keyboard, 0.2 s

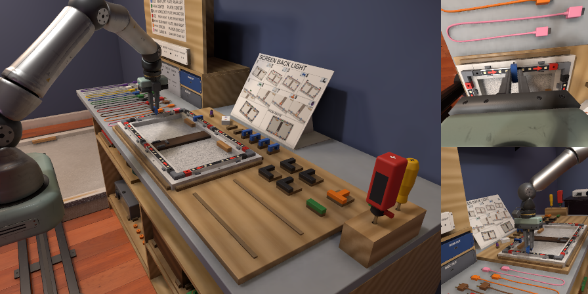R -273 416 1242, -5 99 9, 85 0 53, 13. Camera 502, 0 44 90, 100 0 0

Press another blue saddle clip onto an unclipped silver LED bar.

> f6 x13
